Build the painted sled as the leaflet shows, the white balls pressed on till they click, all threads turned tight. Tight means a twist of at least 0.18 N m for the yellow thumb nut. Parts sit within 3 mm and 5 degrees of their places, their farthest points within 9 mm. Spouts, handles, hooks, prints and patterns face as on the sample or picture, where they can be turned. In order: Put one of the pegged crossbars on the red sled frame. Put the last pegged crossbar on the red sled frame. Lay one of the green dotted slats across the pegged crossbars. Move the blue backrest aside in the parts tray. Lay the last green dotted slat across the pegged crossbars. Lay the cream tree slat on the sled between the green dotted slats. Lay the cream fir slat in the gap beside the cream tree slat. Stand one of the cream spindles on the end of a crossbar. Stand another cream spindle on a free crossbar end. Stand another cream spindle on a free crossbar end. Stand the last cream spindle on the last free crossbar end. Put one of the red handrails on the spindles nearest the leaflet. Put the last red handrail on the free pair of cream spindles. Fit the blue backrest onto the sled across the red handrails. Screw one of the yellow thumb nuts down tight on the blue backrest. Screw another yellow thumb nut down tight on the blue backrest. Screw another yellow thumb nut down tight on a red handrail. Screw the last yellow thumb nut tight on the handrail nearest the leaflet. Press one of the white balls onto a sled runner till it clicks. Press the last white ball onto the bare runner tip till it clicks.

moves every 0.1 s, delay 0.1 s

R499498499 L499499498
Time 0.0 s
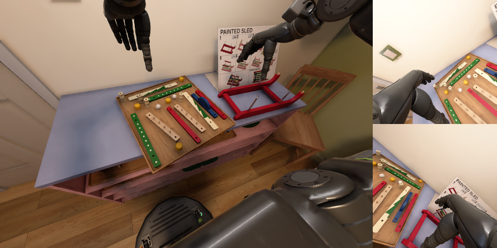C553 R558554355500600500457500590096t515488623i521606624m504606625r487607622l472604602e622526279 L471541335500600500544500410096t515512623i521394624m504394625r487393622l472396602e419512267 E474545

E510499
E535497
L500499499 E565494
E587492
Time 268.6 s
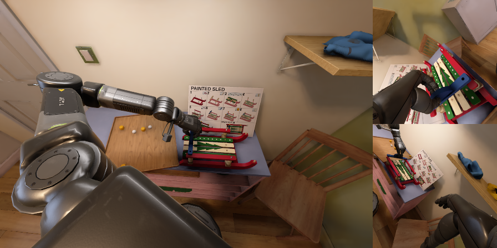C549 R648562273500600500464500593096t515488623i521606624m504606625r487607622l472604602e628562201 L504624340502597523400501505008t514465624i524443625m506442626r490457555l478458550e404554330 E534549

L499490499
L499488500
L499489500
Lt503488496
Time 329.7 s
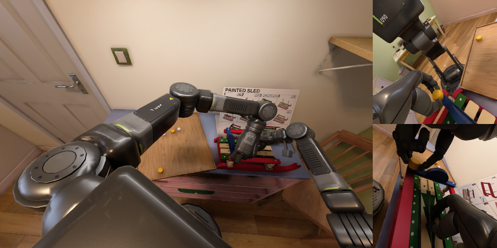C549 R583645334500600501417500555015t516532624i523562625m507563625r490540566l478539559e599597248 L553628315500600499549501587021t516472624i524436625m506437626r490457556l478458551e494567336 E534549

hold
L500500500500500500500t504480494m499509496
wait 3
L500500501501497501500t503481495i498508498m500508497
L499500502502494501500t501492498i499504499m500504499
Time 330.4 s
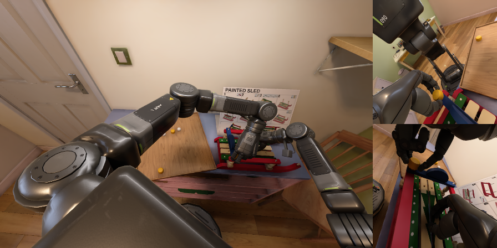C549 R583645334500600501417500555016t516532624i523562625m506563625r490540566l478539559e600597247 L553628315501600498550501587021t516472624i524436625m505438625r490457556l478458551e494567336 E534549

L499500502502488500500t500501500i501500500m500499500
L499500502501479500500i501499500
Rm501500500 L500500502500463500500t501502500i500498500m500499500e470503514
L500501502500449500500t501502500i500497500m500498500
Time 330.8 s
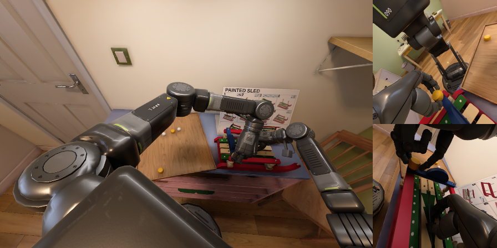C549 R583645335500600501416500555016t515532624i523562625m506563625r490540566l478539559e599597248 L553628315500600500535500594024t515474625i525435625m505436626r490457556l478458551e491568338 E534549

L500500501500441500500t501503500i500496500m500497500e446499519
Rt497484503 L501500501500440500500m500494499r500502504l500501504
L502499501500444500500t500501500i499498500m501494499r500501504l500501503
L502499500500450499500m501496499r500502507l501502506e463481509
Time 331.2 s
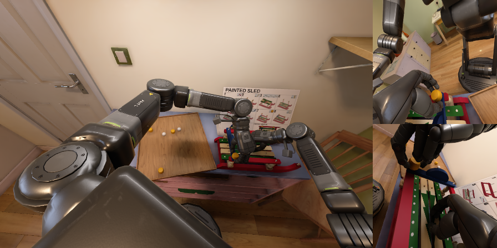C549 R584645334500600501417500555016t515531624i523562625m507562625r490540566l478539559e600597247 L553628315499600500461499592031t516477625i524431625m505432626r490457556l478459551e472567344 E534549

L502499500500455499500t499500500m501499500r500500504l500501503
Rt497485502 L502499500500460499500m500501500r500500504
L502499499499464499500r500500502l500500502e487496501
Rt497485502 L501500499499465500500m500501500r500500502
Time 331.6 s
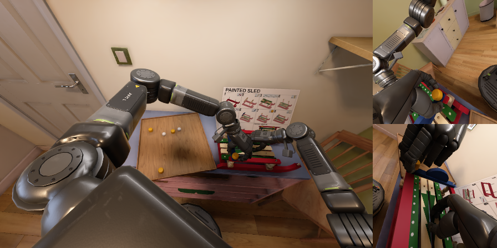C549 R584645334500600501417500555016t515532624i523562625m507562625r490540566l478539559e600597247 L553628316499600501413499549033t515477625i523430625m506428625r490459563l478460556e461559347 E534549

L501500500500463500500
L502500500500462500500r500501501l501500502
L503499501500461499500r500501501
L503500501500455500500
